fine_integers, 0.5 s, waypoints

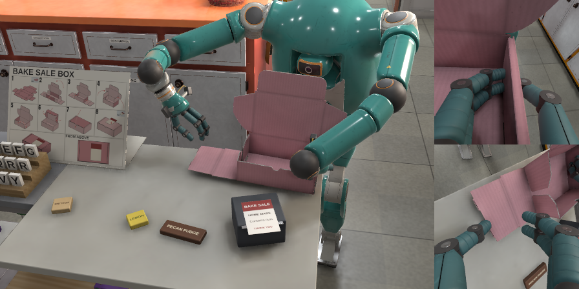R 521 -266 866, -9 51 -86, 22 85 48, 45, tips 0 -32 145, 12 31 147, -12 30 146. L 449 90 795, -82 -2 -57, -4 100 3, 4, tips 0 12 147, 12 -8 143, -12 -9 142. Base. Camera 1544 290 1600, -75 -36 -55, -40 91 -5
52065,-26605,86579,-2854,-28787,-7691,4507,0,-3177,14524,1151,3058,14674,-1152,3022,14634,44915,9008,79506,661,-21782,-107,354,0,1244,14687,1152,-753,14295,-1151,-887,14248,0,0,0

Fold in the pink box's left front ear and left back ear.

52249,-27678,87757,1741,-30072,-7401,4567,0,-3208,14530,1152,3052,14688,-1152,3060,14620,44841,9257,79604,192,-21861,754,40,0,-890,13641,1151,941,13496,-1151,-317,14001,13,6,-3
